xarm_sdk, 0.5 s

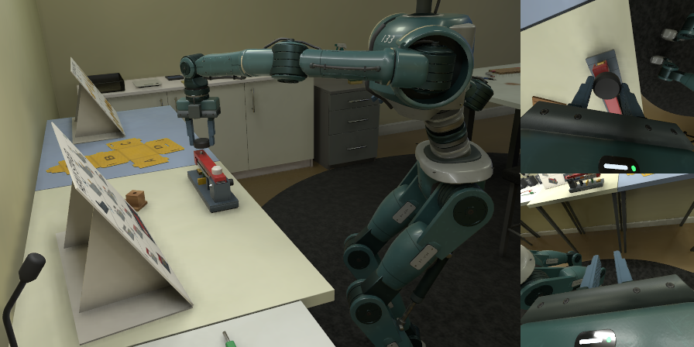R 80 -400 125, 68 57 -47, 64 -77 0, 25. L 619 64 120, -1 -1 -100, -100 5 1, 47. Base. Camera 295 1312 524, 12 -92 -37, -99 -11 -4
right.set_servo_cartesian([80.2, -399.8, 125.2, 179.9, -62.0, 40.0])
right.set_gripper_position(192)
left.set_servo_cartesian([618.6, 64.1, 119.6, 179.4, -0.4, -93.0])
left.set_gripper_position(360)
base.move(0.0, 0.0, 0.0)

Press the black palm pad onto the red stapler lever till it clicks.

left.set_servo_cartesian([620.3, 75.1, 114.0, 179.4, -0.4, -93.0])
left.set_gripper_position(290)
base.move(0.1, 0.0, 0.0)
